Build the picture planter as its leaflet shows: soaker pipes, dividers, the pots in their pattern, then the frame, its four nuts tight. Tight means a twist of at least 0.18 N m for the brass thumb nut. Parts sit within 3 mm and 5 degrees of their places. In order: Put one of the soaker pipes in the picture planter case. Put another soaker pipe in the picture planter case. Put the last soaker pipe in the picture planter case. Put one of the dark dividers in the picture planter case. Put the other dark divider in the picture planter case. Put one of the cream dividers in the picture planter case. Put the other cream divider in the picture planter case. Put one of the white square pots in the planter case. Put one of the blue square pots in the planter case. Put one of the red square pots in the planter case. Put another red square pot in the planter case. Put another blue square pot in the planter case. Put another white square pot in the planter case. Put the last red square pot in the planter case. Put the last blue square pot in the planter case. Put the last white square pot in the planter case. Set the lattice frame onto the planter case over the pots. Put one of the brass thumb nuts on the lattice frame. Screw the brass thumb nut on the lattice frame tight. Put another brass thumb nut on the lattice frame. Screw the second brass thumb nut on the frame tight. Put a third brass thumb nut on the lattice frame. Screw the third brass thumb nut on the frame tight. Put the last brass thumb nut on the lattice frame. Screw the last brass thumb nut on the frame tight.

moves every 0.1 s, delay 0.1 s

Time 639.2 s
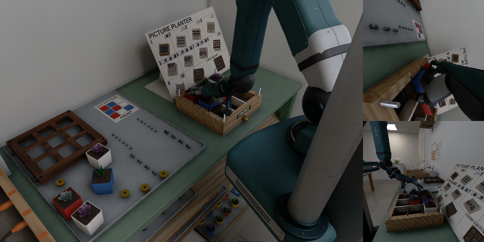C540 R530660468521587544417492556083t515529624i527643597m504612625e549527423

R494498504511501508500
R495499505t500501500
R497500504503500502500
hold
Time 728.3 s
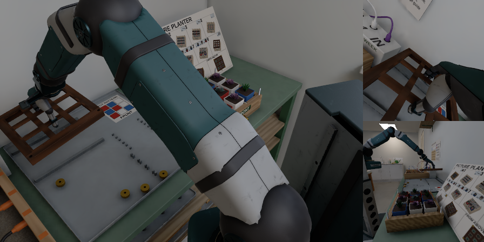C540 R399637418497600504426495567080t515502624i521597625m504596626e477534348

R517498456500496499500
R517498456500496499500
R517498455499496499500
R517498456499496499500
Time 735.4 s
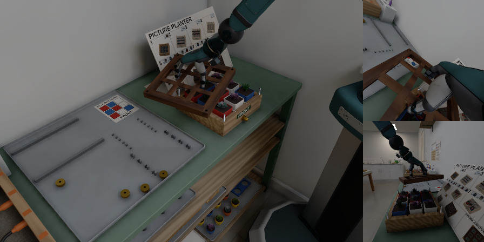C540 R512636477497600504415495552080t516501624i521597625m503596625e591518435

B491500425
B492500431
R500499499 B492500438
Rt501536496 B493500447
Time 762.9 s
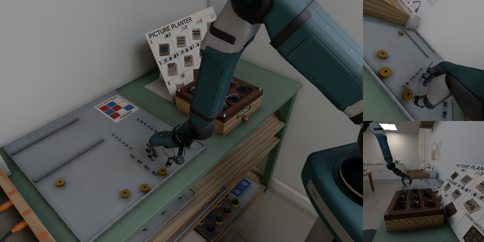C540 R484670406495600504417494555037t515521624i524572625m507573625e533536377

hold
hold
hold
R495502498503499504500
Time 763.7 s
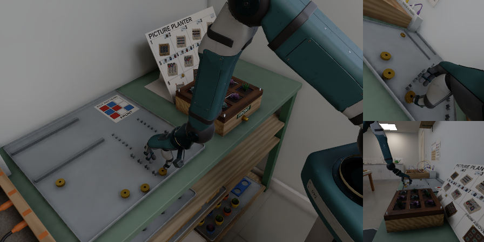C540 R481671404489599507416487553036t515522624i524572625m507573625e532537376

R497508499
R500506500
Rt501499500
R499506500
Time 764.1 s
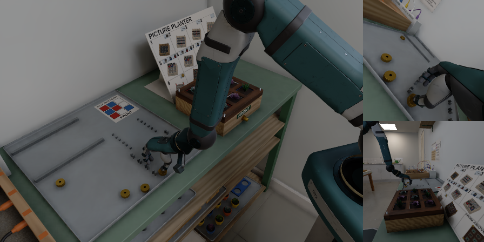C540 R480672404485598509416483552035t515523624i524572625m507573625e530539377

Rt501498501
hold
R500505504
R500506509500502500500t501498501
R501506513
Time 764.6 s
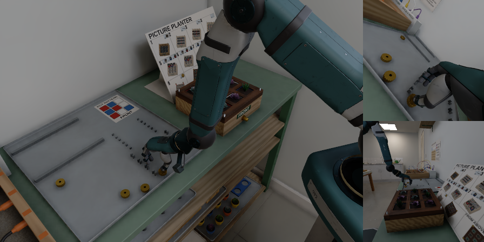C540 R480672404486599509416483552036t516522624i524572625m507573625e530539377

R501506513501502501500
R500502509
R501498504500501500500t497498500
R505497499498500496500t496499500
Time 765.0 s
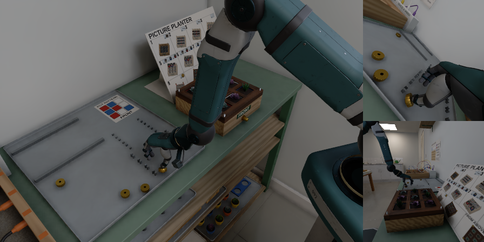C540 R480672408486599509418483555036t518521625i524572625m507573625e531540379

R509497495495500493500
R511498493494500491500t499501500
R510499493494500491500t500501500
R507499496496500494500
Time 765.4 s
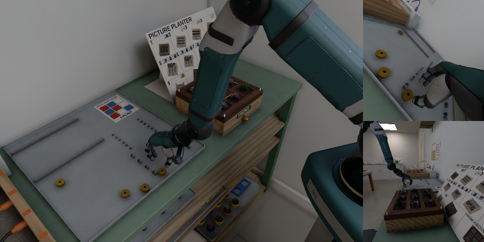C540 R484671406496600503417495556037t515520625i524572625m507573625e534535377

hold
hold
hold
R494500492503498505500
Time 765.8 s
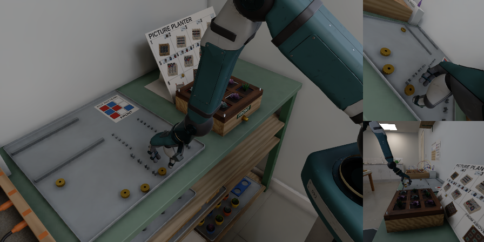C540 R485671405500600500417499556037t515521625i524572625m507573625e534535377

R488500483507495511500
R486500479509494514500
R486500481508495513500
R491506487505497509500
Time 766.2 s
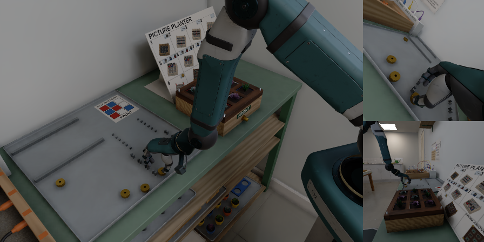C540 R479670399483598510415480549037t515521625i524572625m507573625e530538374

R496512495
R500510501
R501504504500501500500
R501500507500502500500
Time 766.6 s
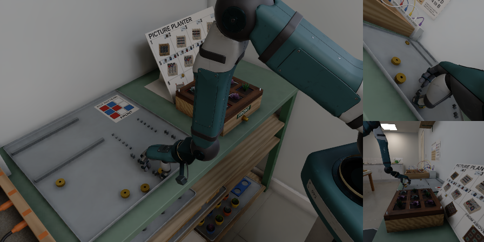C540 R478674398479597512415476548037t515521625i524572625m507573625e527542375

R501500510500502500500
R502500513500503500500
R503499512
R502495507
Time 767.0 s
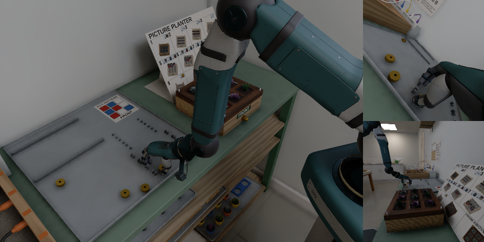C540 R479674403479597512417476551037t515521625i524572625m507573625e528543377

R501491502499500499500
R504492502496501494500
R509495504493502489500
R512497506491502486500
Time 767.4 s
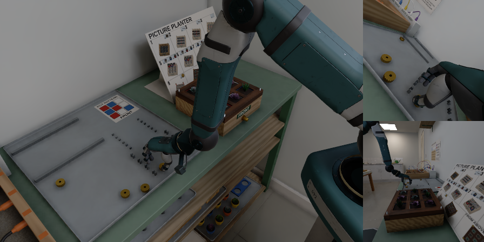C540 R481671404487599508417485553037t515521625i524572625m507573625e531538377

R511497506491502487500
R507498504494502491500
hold
hold
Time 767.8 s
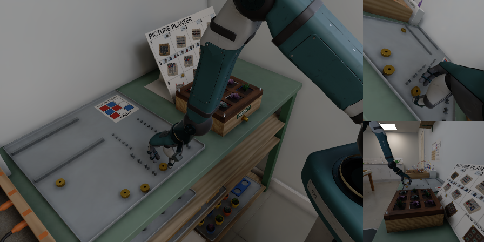C540 R485670405500600499417501556037t515521625i524572625m507573625e534534377

hold
R500506500
R500513501501500501500
R500515501
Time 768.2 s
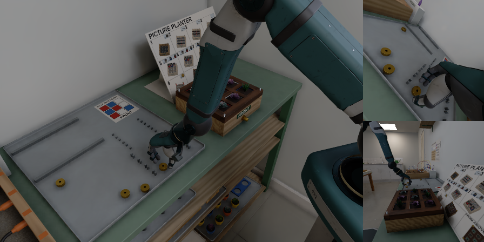C540 R485673405500600500417500556037t515521625i524572625m507573625e533536378

R500512500
R501507499
hold
hold
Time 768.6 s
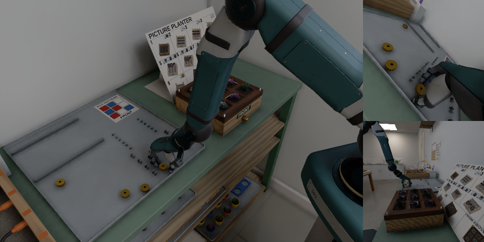C540 R485676405500600500417500556037t515521625i524572625m507573625e532539379

Rt500506500i500495500m500495500
hold
Rt500506500i500495500
Rt500505500i500495500m500495500
Rt500505500i500495500m500495500
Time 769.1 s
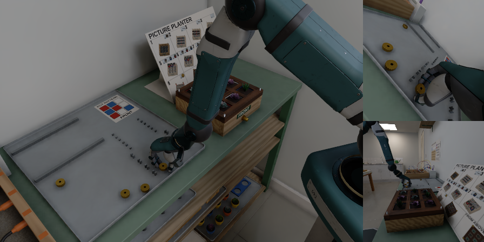C540 R485676405500600500417500556027t515526625i524568625m507568625e532539379

Rt500505500i500495500m500495500
Rt500501500i500499500m499500500
Rt501506498i499497499m500499499
Rt501510497i499495498m500497498
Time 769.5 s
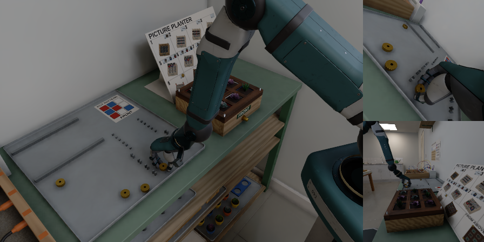C540 R485676405500600500417500556022t515528625i524565626m506565625e532539379

Rt501513496i499494498m500495498
hold
Ri499493498m500495499
Rt501508498i499494499m500496499
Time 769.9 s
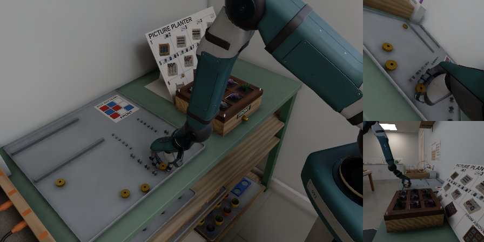C540 R485676405500600500417500556020t515530624i524565625m506564625e532539379

hold
hold
R506491505500501500500
R514481512500504500500
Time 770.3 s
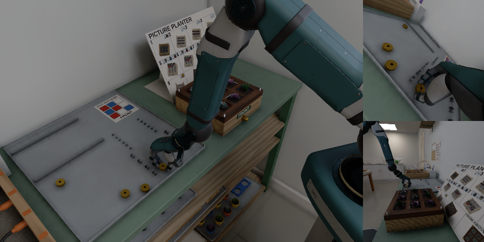C540 R485676405500600500417500556020t515530624i524565626m507564625e532539379

R527475521500507500500
R537476528500510500500
R542477532500512500500
R543478534500513500500t501509498i499494498
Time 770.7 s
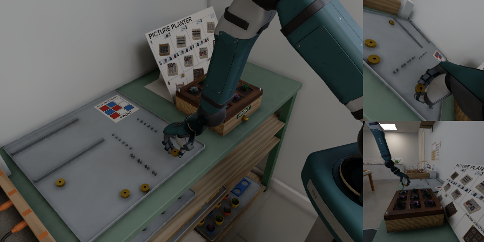C540 R497666415499600500424499565020t515530624i524565626m507564625e540531380

R544478535500513499500t501510497i499493498
R545478535500513499500t501512497m499495498
R545478536500513499500
R545479535500513499500
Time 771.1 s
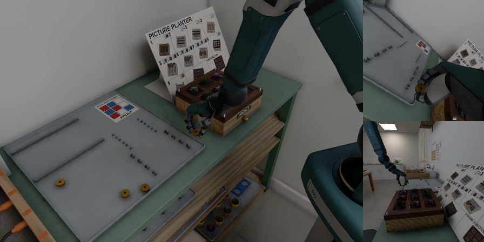C540 R514657428500600500438500578020t515530624i524564626m506564625e554523383

R545479535500513499500
R544479535500513500500
R538485530500511500500
R529494523500508499500
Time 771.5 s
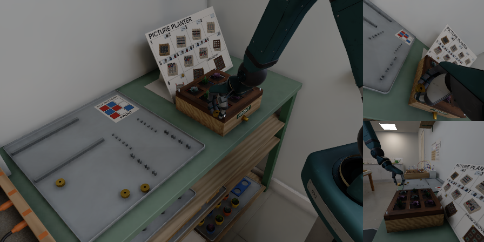C540 R533648443500600500455500589019t515530624i524564626m506564625e568517384

R517502513
R508507506t501508498i499495498m500497499
R503505502501501500500
R501502500
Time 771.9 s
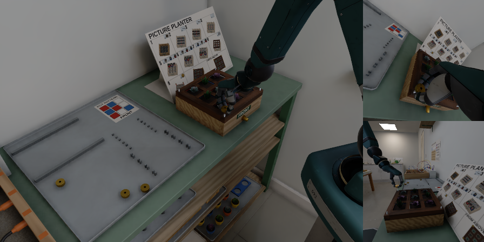C540 R537650446501600500458500591020t515530624i524565625m506564625e569518386

hold
hold
R500504501
R500508501
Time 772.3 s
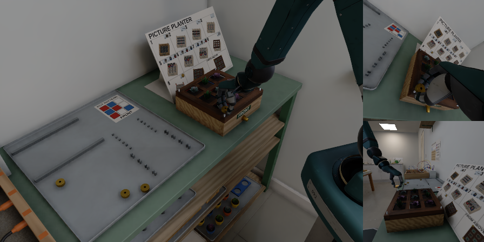C540 R537650446500600500458500591020t515530624i524565625m506564625e569518387

R499509501
R499508500
R500505500
R500502500
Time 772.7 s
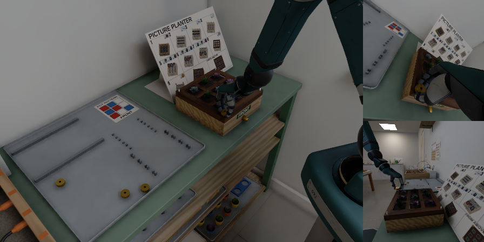C540 R537654447500600500458500591020t515530624i524565625m506564625e568521389

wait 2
Rt500506498i499496499m500498499
Rt500502500i500499500m500499500
Rt500499500i500501500m500501500
Rt500497500i500503500m500503500
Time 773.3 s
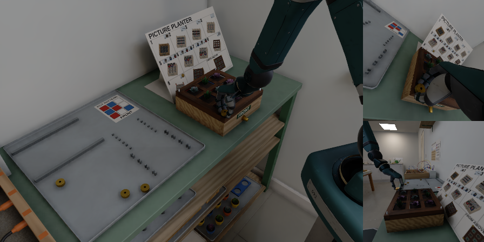C540 R537654447500600500458500591021t515529624i524565625m506564625e568521390

Rt500497500i500504500m500504500
Rt500497500
Ri500501500
hold
Rm500501500
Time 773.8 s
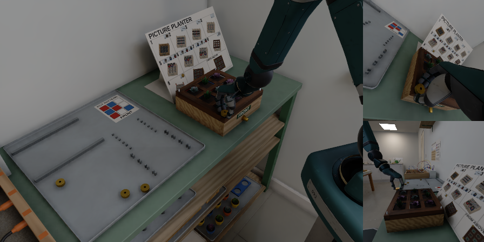C540 R537654447500600500458500591029t514525624i524569625m506569625e568521389

Rt501499500
hold
Ri500501500
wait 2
R499501500499502501500
R498501500498505503500
R496501500498507505500
R495502499498509507500
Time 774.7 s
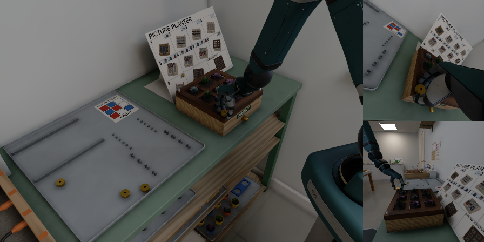C540 R537654447497600498462500593030t515524625i524570625m506569625e568521390

R496502499498508506500
R496501498498506505500
R493500490499501503500
R493500484500498501500
